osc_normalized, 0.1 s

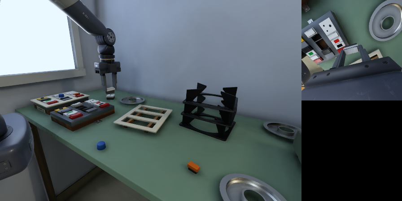R 500 118 922, 1 0 -100, 99 12 1, 44. Base. Camera 198 -523 1085, 63 71 -32, 75 -66 1

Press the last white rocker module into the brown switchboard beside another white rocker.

[-0.171, 0.052, -0.015, 0.001, 0.005, 0.042, 0.42, 0.000, 0.000, 0.000]
